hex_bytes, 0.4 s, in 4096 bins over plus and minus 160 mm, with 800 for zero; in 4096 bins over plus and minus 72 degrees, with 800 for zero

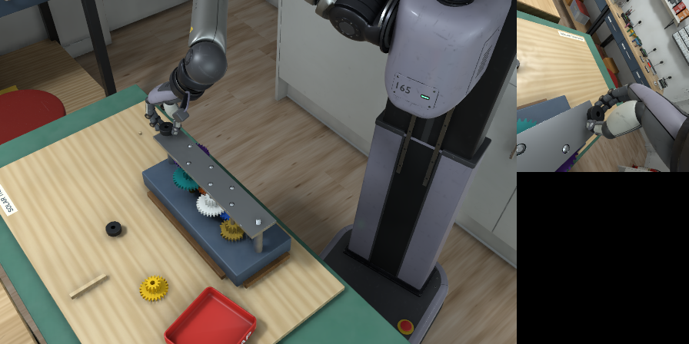R -175 717 779, 0 100 0, -88 0 47, 24, tips 14 20 105, 20 56 105, 5 56 105, -8 34 51. Base. Camera 1730, 0 74 68, 100 -1 0

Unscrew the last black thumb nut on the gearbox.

8047F47F98067FB5EBE4D7FB81C7EB8008008008007F47F98008077E2800800800
